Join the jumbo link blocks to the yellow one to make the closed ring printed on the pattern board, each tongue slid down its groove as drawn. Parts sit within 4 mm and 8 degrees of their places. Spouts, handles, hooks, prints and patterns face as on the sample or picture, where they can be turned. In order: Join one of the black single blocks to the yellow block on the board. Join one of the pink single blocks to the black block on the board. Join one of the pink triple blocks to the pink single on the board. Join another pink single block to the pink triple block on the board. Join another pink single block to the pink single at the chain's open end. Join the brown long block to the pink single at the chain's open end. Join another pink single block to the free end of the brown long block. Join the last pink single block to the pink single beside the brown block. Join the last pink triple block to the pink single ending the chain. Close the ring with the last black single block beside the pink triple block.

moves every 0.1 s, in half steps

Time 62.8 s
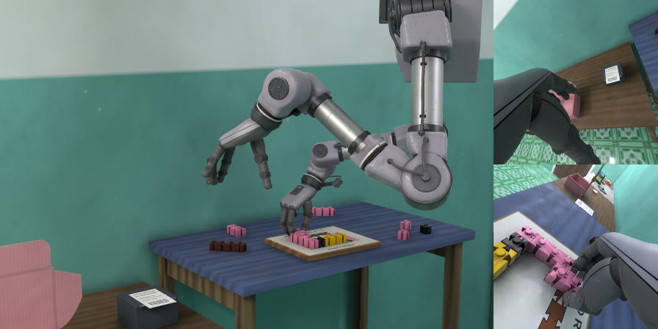C510 R536644774498600498417497445024t514526624i522565625m505565625r488543556l472540551e628569767 L497576626498600498588501452096t515512623i526395624m505394625r484394622l460398603e583571592

R498468500500498500500t500494501i501508500m500507500r500498505l500499504
R487456494500490500500t501496501i501506500r500497506l501497505
R469454488500482500500r500497507l501498506
R443464478502470500500r500499505l500499504
R418474466502458498500t500501500r500500504l500500503
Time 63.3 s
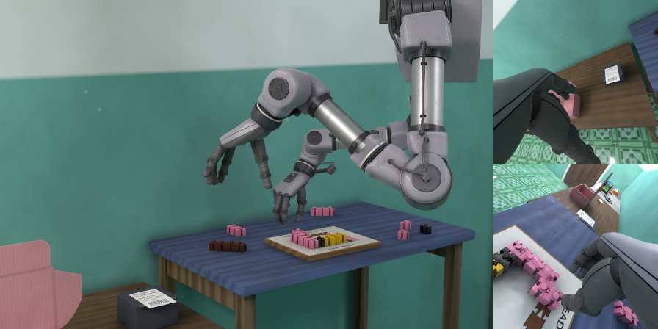C510 R530634772498600499425498434036t515521625i523572625m505572625r489539563l473538557e622569769 L497576626498600498588501452096t515512623i526395624m505394625r484394622l460398603e583571592

R403488458500452498500l500500502
R395496455500448498500
R397504455502448498500
R403510458502450500500
R424524467502458500500
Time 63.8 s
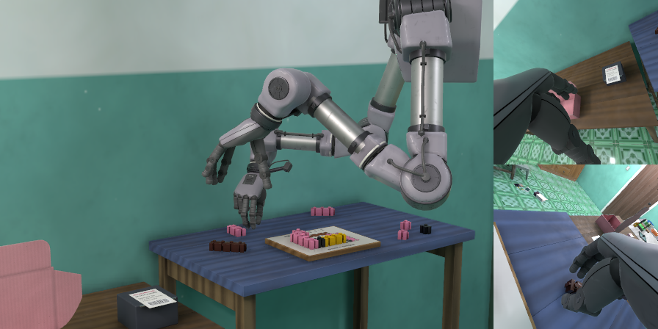C510 R505633762500600499460499409035t515522625i523572625m505572625r489540566l473538559e581571756 L497576625498600498588501452096t515512623i526395624m505394625r484394622l460398603e583571592

R445536476502468500500
R468536485502480500500
R487528494500488500500
R500518500
hold
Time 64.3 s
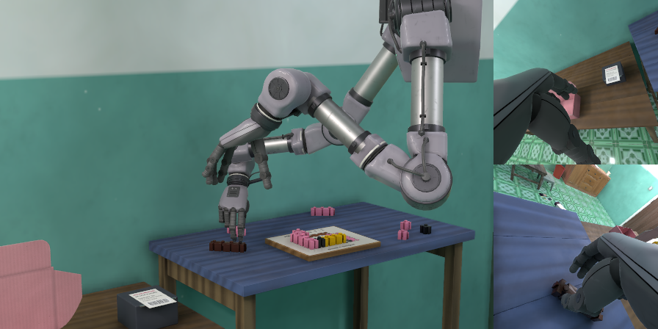C510 R494641757500600499482499402035t515522625i523572625m505572625r489540566l473538559e563564753 L497576626498600498588501452096t515512623i526395624m505394625r484394622l460398603e583571592

hold
hold
hold
R502512500
R502524498
R500528498
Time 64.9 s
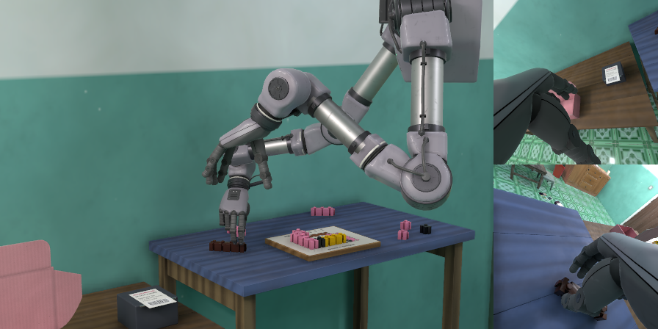C510 R495644757500600499481499402035t515522625i523572625m505572625r489540566l473538559e563563753 L497576626498600498588501452096t515512623i526395624m505394625r484394622l460398603e583571592

R498524500502500500500t500502500i500498500m500499500
R500516500t500505500i500495500m500495500
R502510500t500505500
R500506500t500505500i500495500m500495500
Rt500505500i500495500m500495500
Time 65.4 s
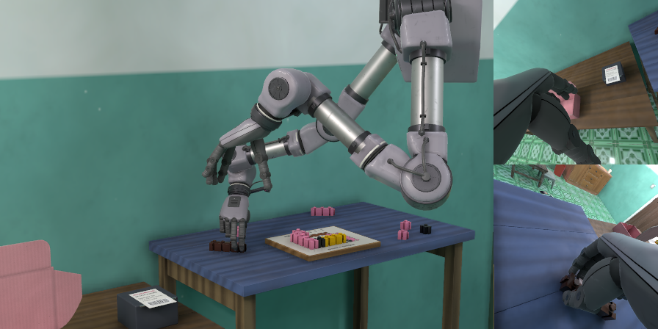C510 R495648757500600500481500402024t515527625i522567625m505567625r489540566l473538559e559561753 L497576626498600498588501452096t515512623i526395624m505394625r484394622l460398603e583571592

Rt500505500i500495500m500495500
Rt500501500i500499500m500499500
Rt501515496i500494498m500495498r500500499l500500499
Rt503528489i499487495m500489494r500500497l500500497
Rt504536483i499482493m500484492
Rt504534484m500484492r500500497l500500498
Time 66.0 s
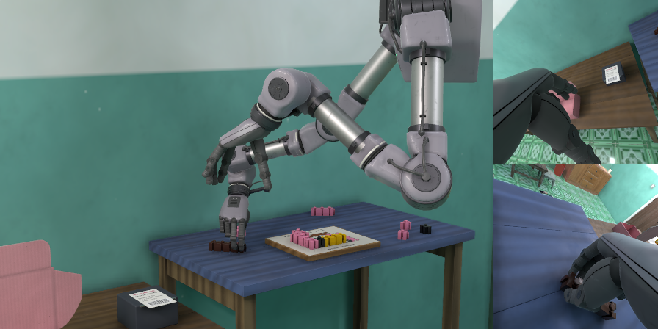C510 R495648757500600500481500402019t515531624i522565625m505564625r489540563l473538557e559561753 L497576626498600498588501452096t515512623i526395624m505394625r484394622l460398603e583571592

R500500500t505534484i498480493m500482492r500500497l500500498
Rt505534485l500500498
Rr500500497l500500498
hold
R500490500r500501497l500501498
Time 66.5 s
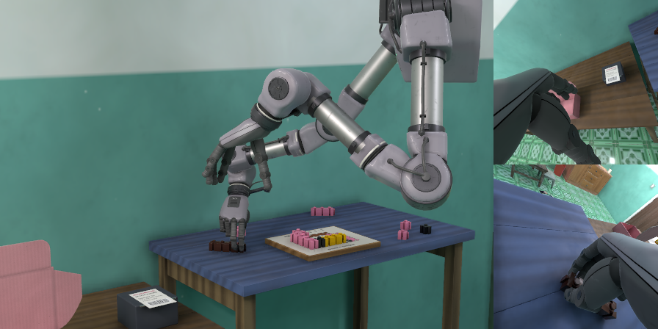C510 R495648757500600500481500402018t514531624i522564625m505564625r489540559l473538554e559561753 L497576626498600498588501452096t515512623i526395624m505394625r484394622l460398603e583571592

R500474500500502500500
R504458503500516500500
R509448505500538500500r500501499l500501498
R521444509500554500500
R533450513498564500500
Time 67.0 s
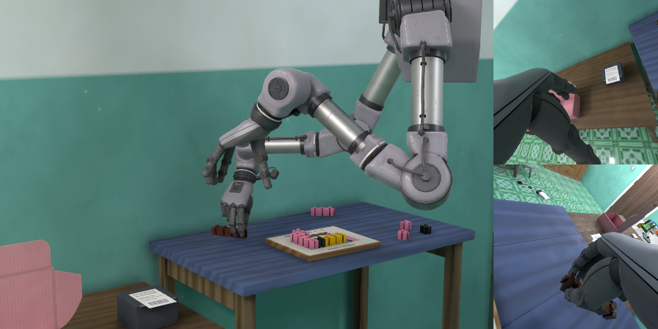C510 R497636758500600501457501409018t514531624i522564625m505564625r488542556l472539551e576570753 L497576626498600498587501452096t515512623i526395624m505394625r484394622l460398603e583571592

R542460516498568500500t506534484r500502499l500501500
R549472521498570500500
R551484521500570500500
R551492523500572500500
R551498521500572502500
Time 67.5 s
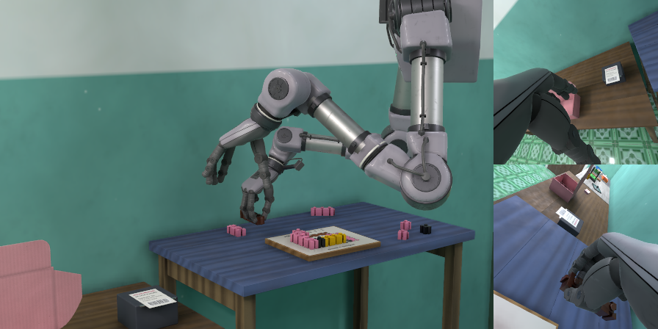C510 R509629763501600500411500454018t515531624i522564625m505564625r488543556l472540551e605576751 L497576626498600498588501452096t515512623i526395624m505394625r484394622l460398603e583571592

R551500521500570502500
R551500521500570500500
R549502523502568500500
R549502523502568500500
R551502523500568498500
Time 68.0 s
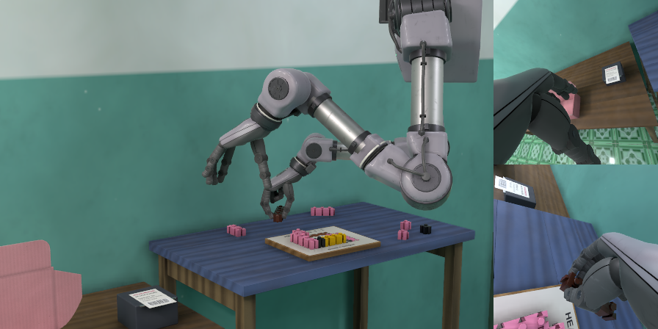C510 R523629769499600499401500517018t515531624i522564625m505564625r488543556l472540551e624576741 L497576626498600498588501452096t515512623i526395624m505394625r484394622l460398603e583571592

R555504524500570498500
R555506524502570500500
R555512524502566498500
R551522523502560498500
R544528518502552498500
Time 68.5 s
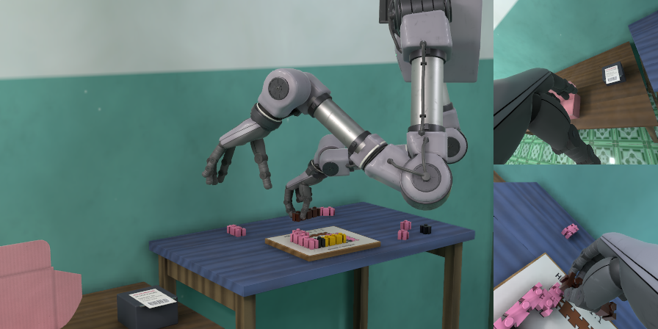C510 R538631776499600500431500572018t515531624i522564625m505564625r488543556l472540551e632574732 L497576626498600498588501452096t515512623i526395624m505394625r484394622l460398603e583571592

R525526510500536498500
R509520505500522500500
R502510502
hold
R500502500500500498500
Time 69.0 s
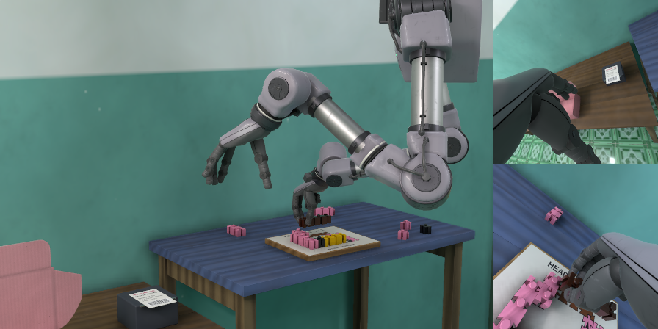C510 R542636777499600500445500584018t515531624i522564625m505564625r488543556l472540551e632574731 L497576626498600498588501452096t515512623i526395624m505394625r484394622l460398603e583571592

hold
hold
R500502498502500500500
R500506498504496501500
R503510496504494499500
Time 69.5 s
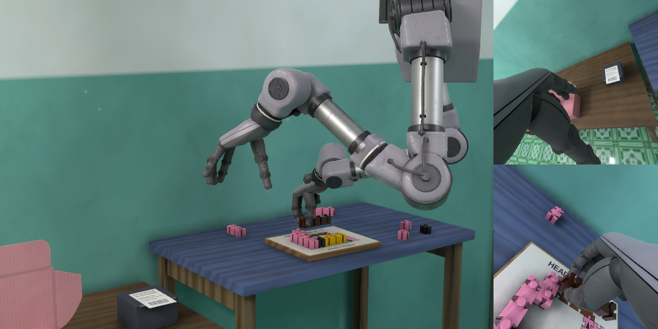C510 R542636777500600501445499583018t515531624i522564625m505564625r488543556l472540551e632574730 L497576626498600498588501452096t515512623i526395624m505394625r484394622l460398603e583571592

R502510498
R500510500
R498508502502500500500
R500506502
R500508500
